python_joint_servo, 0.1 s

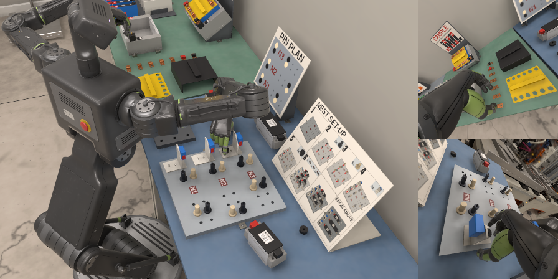R joints 97 45 -120 106 -76 98 31, 347 -284 32, 3 -5 -100, -88 -47 0, 42, tips 15 7 124, 15 86 125, 7 43 74, -10 40 66, -21 39 60. L joints 85 85 -70 111 92 -67 6, 443 373 221, 0 -1 -100, -94 35 -1, 34, tips 15 -23 124, 24 -72 125, 6 -71 125, -10 -40 66, -21 -39 59. Torso joints 447. Base. Camera -601 -982 1174, 56 46 -69, 63 -77 0
right.servo_j([1.687, 0.777, -2.097, 1.844, -1.327, 1.705, 0.534])
right.gripper.move(0.042)
right.move_thumb(0.015, 0.007, 0.124)
right.move_index(0.015, 0.086, 0.125)
right.move_middle(0.007, 0.043, 0.074)
right.move_ring(-0.010, 0.040, 0.066)
right.move_little(-0.021, 0.039, 0.060)
left.servo_j([1.489, 1.485, -1.221, 1.934, 1.601, -1.174, 0.112])
left.gripper.move(0.034)
left.move_thumb(0.015, -0.023, 0.124)
left.move_index(0.024, -0.072, 0.125)
left.move_middle(0.006, -0.071, 0.125)
left.move_ring(-0.010, -0.040, 0.066)
left.move_little(-0.021, -0.039, 0.059)
torso.move(0.447)
base.move(0.000, 0.000, 0.000)

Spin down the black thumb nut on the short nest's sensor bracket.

right.servo_j([1.670, 0.747, -2.093, 1.802, -1.327, 1.702, 0.524])
right.move_middle(0.007, 0.043, 0.073)
left.servo_j([1.488, 1.483, -1.222, 1.931, 1.601, -1.174, 0.111])
left.move_index(0.024, -0.071, 0.125)
left.move_middle(0.006, -0.072, 0.125)
left.move_ring(-0.010, -0.040, 0.065)
